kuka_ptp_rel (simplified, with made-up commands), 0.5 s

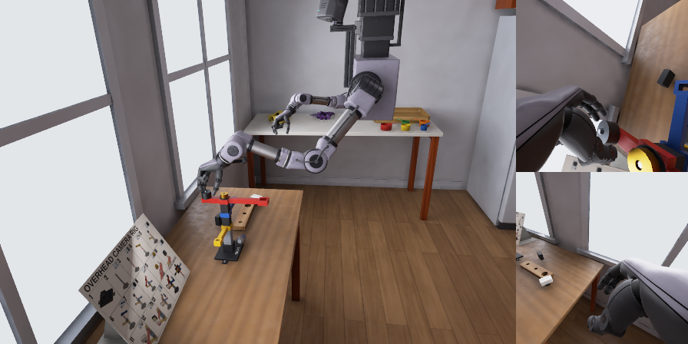R joints -5 56 116 74 -58 18, 460 -352 299, -8 46 -88, 99 17 0, 48, tips 15 16 124, 23 78 126, 5 79 125, -11 40 66, -27 38 59. L joints 33 23 79 28 -70 -44, 653 454 290, 22 33 -92, -85 53 -1, 53, tips 15 -13 124, 24 -81 126, 5 -81 126, -11 -40 65, -27 -38 59. Torso joints 654. Base. Camera 178 1701 897, 19 -90 -38, -98 -19 -5

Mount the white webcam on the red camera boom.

R: GRIP(47.9)
L: PTP_REL {A1 -5.00, A2 -3.87, A3 9.88, A4 -0.46, A5 -7.06, A6 14.42}
L: GRIP(73.5)
L: SET_thumb({thumb_x -0.1, thumb_y 9.2, thumb_z 0.0})
L: SET_index({index_x 1.6, index_y -9.9, index_z 0.1})
L: SET_middle({middle_x 0.0, middle_y -10.5, middle_z -0.3})
